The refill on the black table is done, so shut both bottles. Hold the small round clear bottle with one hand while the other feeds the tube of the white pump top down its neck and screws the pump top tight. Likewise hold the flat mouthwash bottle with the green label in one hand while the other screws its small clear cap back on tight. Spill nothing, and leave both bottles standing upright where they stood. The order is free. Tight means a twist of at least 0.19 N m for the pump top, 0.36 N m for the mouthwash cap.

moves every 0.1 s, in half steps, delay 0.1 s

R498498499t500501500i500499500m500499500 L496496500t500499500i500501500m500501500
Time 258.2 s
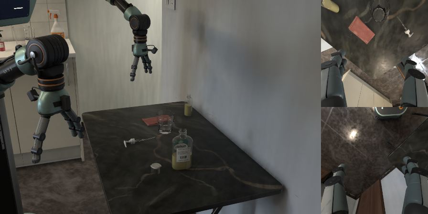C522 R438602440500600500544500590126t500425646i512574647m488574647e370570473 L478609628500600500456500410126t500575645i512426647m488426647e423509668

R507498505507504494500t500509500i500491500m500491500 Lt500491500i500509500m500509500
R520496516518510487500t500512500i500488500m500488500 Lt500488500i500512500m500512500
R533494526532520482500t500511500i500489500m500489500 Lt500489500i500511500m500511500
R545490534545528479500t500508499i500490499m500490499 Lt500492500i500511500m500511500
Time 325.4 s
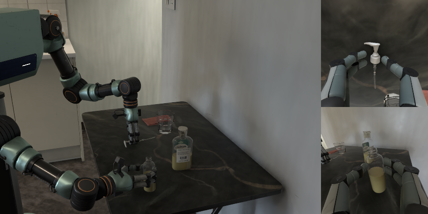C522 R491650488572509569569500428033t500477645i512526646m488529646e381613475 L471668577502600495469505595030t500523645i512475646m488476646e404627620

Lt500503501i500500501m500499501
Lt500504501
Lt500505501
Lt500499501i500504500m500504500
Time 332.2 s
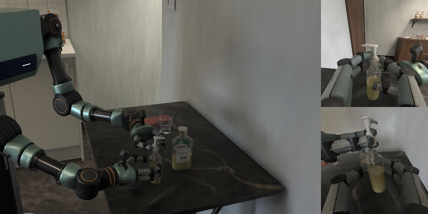C522 R496648494581504559558509419033t500477645i512526646m488529646e378617484 L497633496540500408408502460014t500517644i512487646m488484646e403629586

L497500501
L496504500
L496504500
L497504501
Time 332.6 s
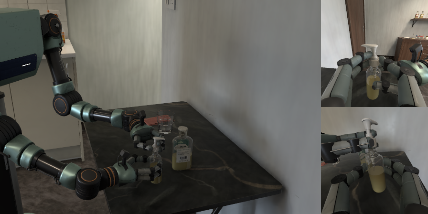C522 R496648494581504559558509419033t500477645i512526646m488529646e378617484 L497634496540500408408502460014t500517644i512488645m488484646e402629586

L497504501
L497506501
L497508501
R497496501 L497496501
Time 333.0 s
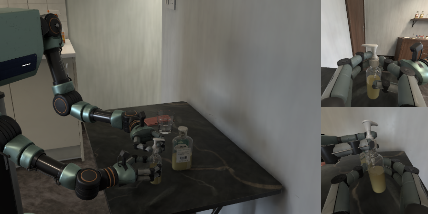C522 R496648494581504559558509419033t500477645i512526646m488529646e378617484 L497635496540499408409502460014t500517644i512488645m488484646e402629586

hold
hold
hold
hold
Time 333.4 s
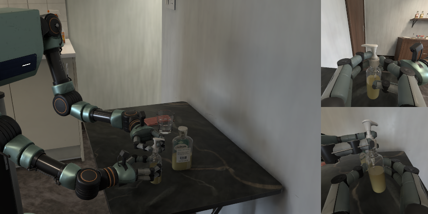C522 R496648494581504559558509419033t500477645i512526646m488529646e378617484 L497634496540500408408502460014t500517644i512488645m488484646e402629586

hold
L500500500i500512496
hold
L501500503
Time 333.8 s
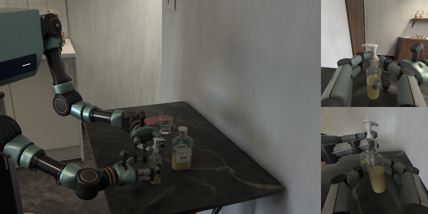C522 R496648494581504559558509419033t500477645i512526646m488528646e378617484 L497635496540500408408502460014t500517644i512487646m488484646e403629586

L499500504
L496500505
L492500503
L491500501
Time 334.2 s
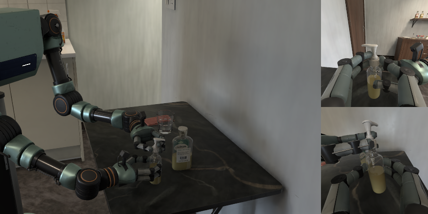C522 R496648495581504559558509419033t500477645i512526646m488529646e378617484 L497635497540500408408502460014t500517644i512488646m488484646e403629586

L491500496t500484493i500511495m500515494
L496500494
L500502496
L503502499499500502500
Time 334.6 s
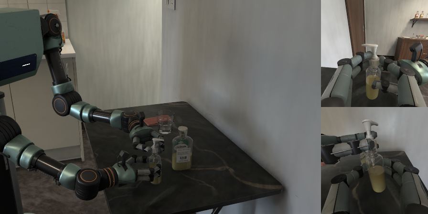C522 R496648494581504559558509419033t500477645i512526646m488529646e378617484 L497635496540500409409502460014t500517644i512488646m488484646e402630586

L502502501
L499502502
L495504502
hold
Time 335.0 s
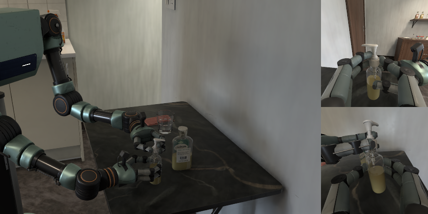C522 R496648494581504559558509419033t500477645i512526646m488528646e378617484 L497635496540499409409501460014t500517644i512488646m488484646e403629586

L495502502
hold
hold
L500504500
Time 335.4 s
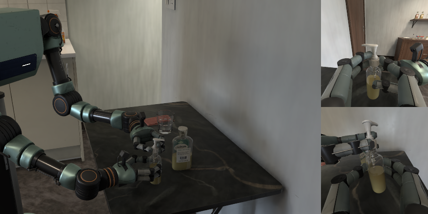C522 R496648494581504559558509419033t500477645i512526646m488528646e378617484 L497635496540499409409501460014t500517644i512488646m488484646e402629586

L503504499503500499500
L501504503
L498504506
L493504508
